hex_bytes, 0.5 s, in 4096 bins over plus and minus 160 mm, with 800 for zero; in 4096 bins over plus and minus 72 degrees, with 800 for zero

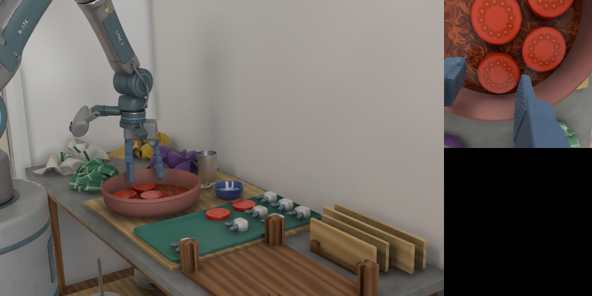R -250 553 1696, -6 100 -1, -99 -6 -11, 61. Base. Camera 622, -1 28 96, 100 4 0

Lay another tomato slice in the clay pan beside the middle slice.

ACA39D69F8027FD8AE4A6800800800
